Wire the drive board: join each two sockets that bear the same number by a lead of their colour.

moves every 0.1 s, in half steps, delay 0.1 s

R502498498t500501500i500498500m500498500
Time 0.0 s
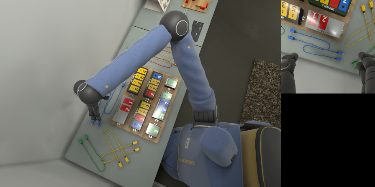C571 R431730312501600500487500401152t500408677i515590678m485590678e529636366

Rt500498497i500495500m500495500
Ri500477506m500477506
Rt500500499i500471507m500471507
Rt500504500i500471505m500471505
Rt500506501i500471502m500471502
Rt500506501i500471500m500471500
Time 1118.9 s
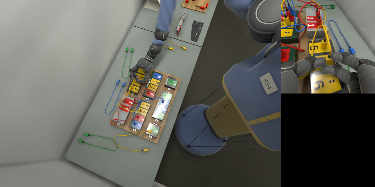C571 R479770366448567446422489562000t500484659i515514664m485496655e543626477

R502492498
R502490498
hold
hold
R500496498
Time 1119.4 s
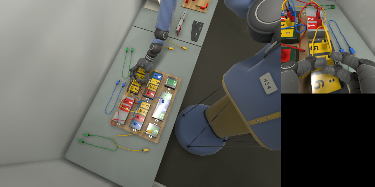C571 R479769366449567446422490562000t500486659i515514666m485497655e544625478

hold
hold
hold
hold
hold
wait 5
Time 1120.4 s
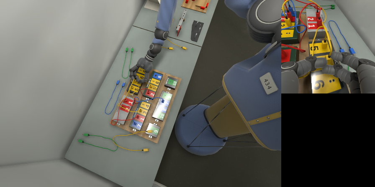C571 R479769366449567446422490562000t500487658i515515666m485497655e544625478

hold
hold
hold
hold
Rt500519488i500472482m500494496
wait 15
R500498498
R500502498
R500504498
hold
hold
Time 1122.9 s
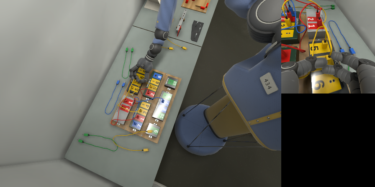C571 R479769366449567446422490562000t500487658i515515666m485497655e543625478

R498506500
R498508500
hold
R500510500
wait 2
R498512500
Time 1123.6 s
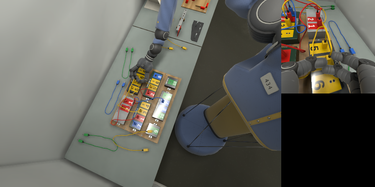C571 R479769366448566446422490562000t500487658i515515666m485496655e543626478

hold
R500512498
R500514498
hold
hold
R500516498
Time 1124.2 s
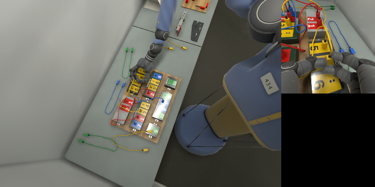C571 R479770366448566446422489562000t500487658i515515666m485496655e543626477

R500518498
R500520498
R500522498
hold
hold
R500518498
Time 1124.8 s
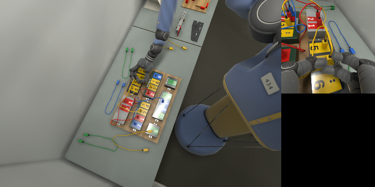C571 R480770366448566446422489562000t500487657i515516666m485496655e543626477

R500516498
R500514498
R500512498
R500508498
R500506498
R502504498
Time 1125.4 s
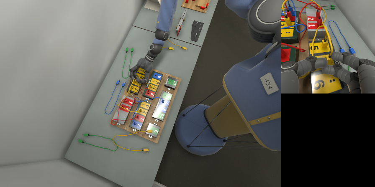C571 R480770366448566446422489562000t500487658i515515666m485496655e543626477

R502502498
R502500498
R502498498
hold
R502498498
hold
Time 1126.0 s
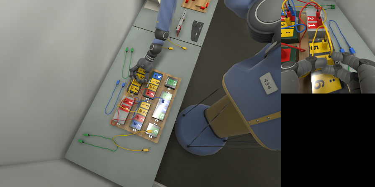C571 R480770366449567446422489561000t500487658i515515666m485496655e543626478

hold
Rt500516489i500475484m500497497
Rt500505495i500488490m500509501
Rt500492501i500504495m500521504
Rt500487502i500509495m500527504
Rt500486503i500510495m500521504
Rt500492501i500508498
Rt500498499i500503499
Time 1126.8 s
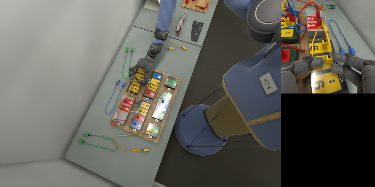C571 R479770366449567446422489562022t500476659i515521660m485520659e543626478

Ri500500501
hold
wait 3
R508492511
R513486524
R519482535
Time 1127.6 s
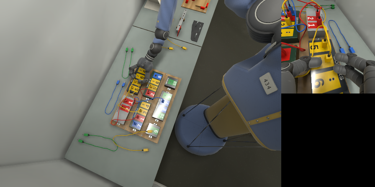C571 R480769368448567446422489562027t500474658i515524660m485524660e544625478

R523480540
R523480544
R521480545
R520482539
R517486531
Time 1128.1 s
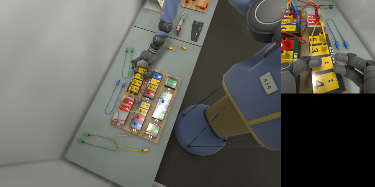C571 R485765379448567446422489562027t500474658i515524660m485524660e553618483

R510492518
hold
hold
hold
R504476497e518492509
R504452497e539480512
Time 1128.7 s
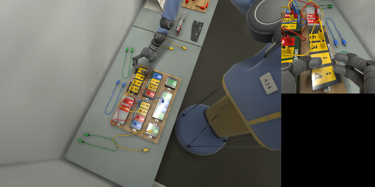C571 R486764383449567446422489562027t500474658i515524660m485524660e557615484

R504424499
R504404499
R504394499
R502390498
R502400498e576454511
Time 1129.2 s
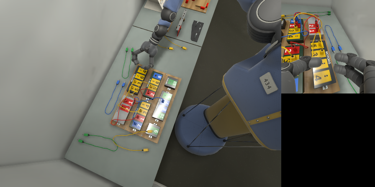C571 R486745382448567446422489562027t500474658i515524660m485524660e572604488

R502416500e564470505
R502448500
hold
hold
hold
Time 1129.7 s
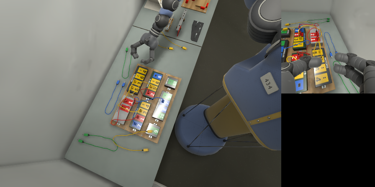C571 R487728382449567446422489562027t500474658i515524660m485524660e585597490

hold
hold
B498498500
B493493500
B486486501
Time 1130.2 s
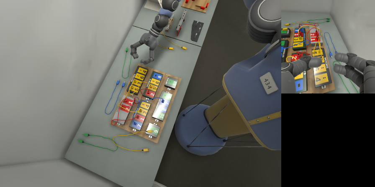C571 R487728383449567446422490562027t500474658i515524660m485524660e585597490

B478479502
B471472502
R505496503 B466467502
B463463502
B461461502
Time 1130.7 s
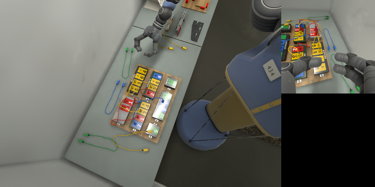C571 R493728398449567446422490561027t500474658i515524660m485524660e592597506

B460461502
B461463502
B464465501
B469469501
B475476501
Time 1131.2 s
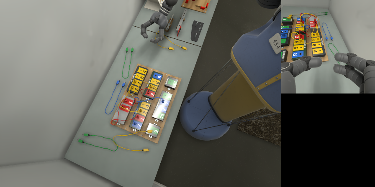C571 R503728422449567445421490561027t500474658i515524660m485524660e600597531

B482483501
B490490500
hold
hold
hold
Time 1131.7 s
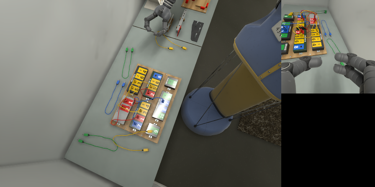C571 R507728432449566445421489561027t500474658i515524660m485524660e604597541

hold
hold
hold
hold
hold
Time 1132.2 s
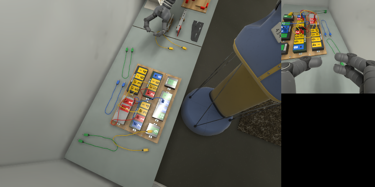C571 R507728432449567445421490561027t500474658i515524660m485524660e604597541

hold
R499496464507482505500
R496496429516464509500
R492498412520450510500
R493498414521446512500
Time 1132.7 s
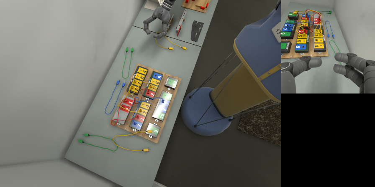C571 R507728425454568443415484550027t500474658i515524660m485524660e599599540

R492498420519444512500
R495496424517444515500
R496496429515442515500
R497496433513442516500
R495496436511442516500
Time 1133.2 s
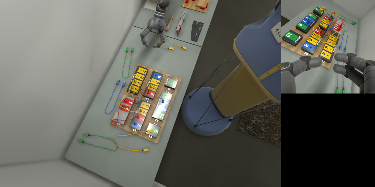C571 R505728405475573436405468500027t500474658i515524660m485524660e581608536

R495496438509442516500
R495496438508442517500
R496496442506442517500
R496496442506442517500
R497496444504442518500
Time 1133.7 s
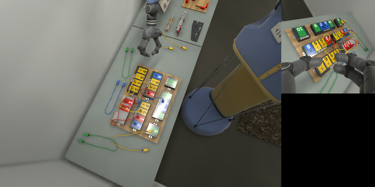C571 R505728389498575434425456451027t500474658i515524660m485524660e563618528

R497498444502442518500e423532454
R495496446500442518500e423526450
R495496446500442518500
R497498445497442517500
R499498445495442515500
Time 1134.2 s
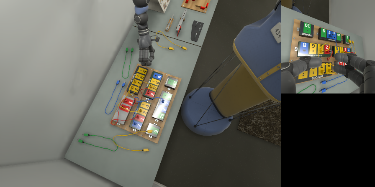C571 R504728375519577439468446422027t500474658i515524660m485524660e543626516

R499496445495442515500
R497496445493442516500
R497498445491442516500e423508424
R497498445491442516500
R497496445491442514500
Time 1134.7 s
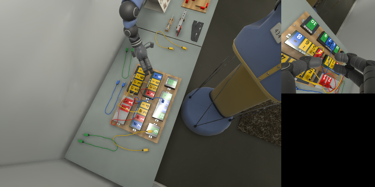C571 R503728362538577449518439423027t500474658i515524660m485524660e523631498

R499498445488440513500
R499498445486442513500
R499498445484442513500
R499496445484442511500
R499496443484442511500e438482394
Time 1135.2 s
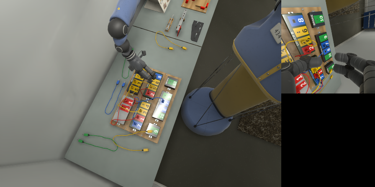C571 R502728348552577463559436451027t500474658i515524660m485524660e506632475

R498496441484444509500e444474393
R498496441484442509500e446456384
R500498441481442508500e449452380
R499496437481442508500e453434369
R500498439481444506500e461444369
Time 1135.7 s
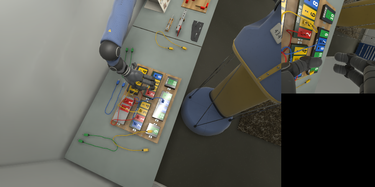C571 R502728334562576480578437499027t500474658i515524660m485524660e493624446

R497496437479444506500e467450370
R499500437478444504500e478444360
R501498433478444502500e482442353
R500496429476444503500e493454355
R499498427476444503500e499468357
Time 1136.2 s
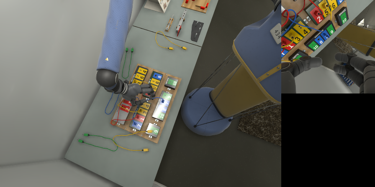C571 R501728318565576497567444549027t500474658i515524660m485524660e486609411

R499498425476444501500e506470352
R500502422475444499500e515472346
R499506416475444499500
R498516411473444499500
R500524408473446499500e542508345
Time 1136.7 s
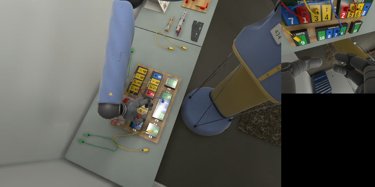C571 R500729298564576513531459586027t500474658i515524660m485524660e489600373

R499538416475452499500
R501548426479458498500
R500548449485470499500
R502540469490482500500
R502524487
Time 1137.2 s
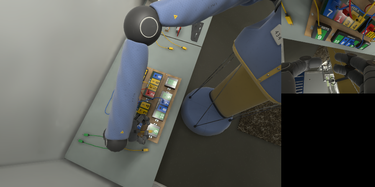C571 R499739279559577523493477597027t500474658i515524660m485524660e501604340

hold
hold
hold
R506498499500500500500
hold
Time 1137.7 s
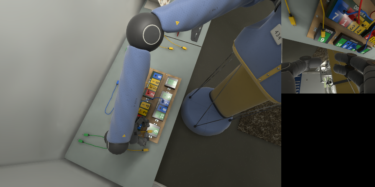C571 R499742277558578523490479597027t500474658i515524660m485524660e502606338

R504498499
hold
hold
Re504510491
hold
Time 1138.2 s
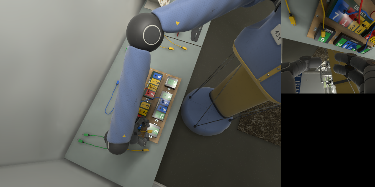C571 R499742277558578523490479597027t500474658i515524660m485524660e502606338

Re503514493
R502494500
Re505514493
hold
Re505516493
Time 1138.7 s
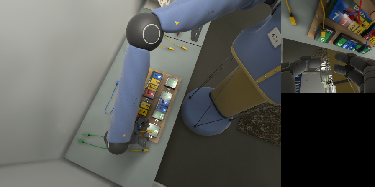C571 R499742277558578523490480597027t500474658i515524660m485524660e501607339

Re505512493
Re503518495
R504494499e507512493
Re507516493
Re507518493
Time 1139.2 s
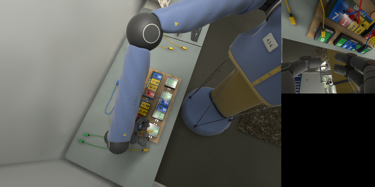C571 R499742277558578523490480597027t500474658i515524660m485524660e501609340

Re507516493
Re507516493
Re509518492
Re509518492
Re511518492
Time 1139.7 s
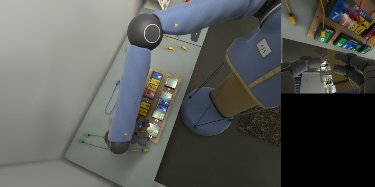C571 R499742277558578522490480597027t500474658i515524660m485524660e501612342

Re511518492
Re511518492
Re510518490
Re512516489
Re512518489
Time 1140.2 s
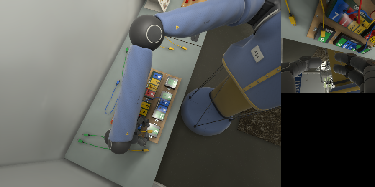C571 R499742277558578522490480597027t500474658i515524660m485524660e503615344

Re514520489
Re514518487
Re514516487
Re514516487
Re516516487
